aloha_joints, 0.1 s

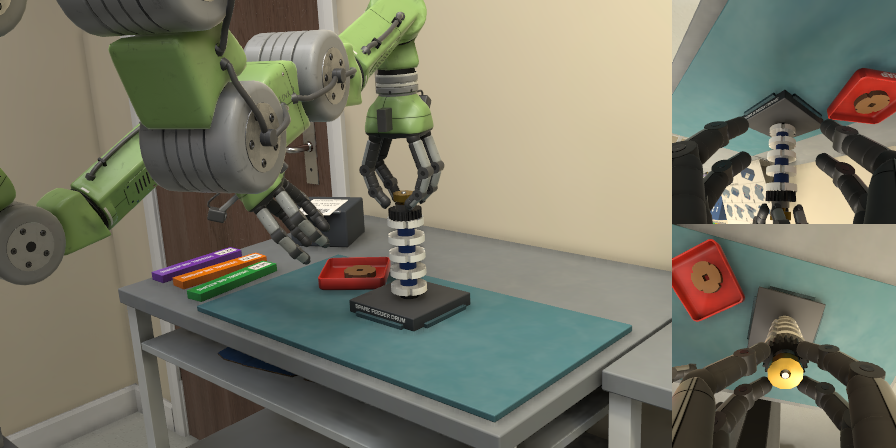R joints -22 25 65 15 131 133 -133, 586 5 1065, 0 0 -100, 27 -96 0, 23, tips 19 -20 147, 18 20 147, -18 20 147, -18 -20 147. L joints 2 -28 46 100 61 -109 -94, 488 101 1009, 44 -43 -79, 69 72 0, 65, tips 18 40 146, 18 -40 147, -18 -40 147, -18 40 147. Torso joints 805. Base. Camera -279 -789 1353, 65 71 -27, 72 -69 -7
[0.035, -0.488, 0.809, 1.746, 1.073, -1.906, -1.642, 0.51, 0.018, 0.040, 0.146, 0.018, -0.040, 0.147, -0.018, -0.040, 0.147, -0.018, 0.040, 0.147, -0.381, 0.431, 1.134, 0.268, 2.286, 2.319, -2.313, 0.19, 0.019, -0.020, 0.147, 0.018, 0.020, 0.147, -0.018, 0.020, 0.147, -0.018, -0.020, 0.147, 0.805, 0.000, 0.000, 0.000]

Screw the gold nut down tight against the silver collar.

[0.035, -0.488, 0.809, 1.746, 1.073, -1.906, -1.642, 0.51, 0.018, 0.041, 0.146, 0.018, -0.040, 0.147, -0.018, -0.039, 0.147, -0.018, 0.040, 0.147, -0.381, 0.431, 1.134, 0.269, 2.286, 2.320, -2.311, 0.11, 0.019, -0.014, 0.147, 0.018, 0.015, 0.147, -0.018, 0.014, 0.147, -0.018, -0.015, 0.147, 0.805, 0.000, 0.000, 0.000]
